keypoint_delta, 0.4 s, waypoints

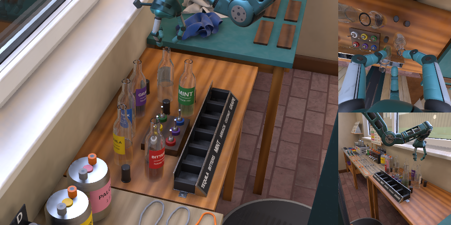R 13 906 1595, 0 100 0, 56 0 83, 44, tips 0 -30 153, 26 15 152, -26 15 152. Base. Camera 1174, 2 60 80, 100 -3 0

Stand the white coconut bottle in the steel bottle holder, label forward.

R501499497498499496503499504t500500500i500500500m500500500 B510500492
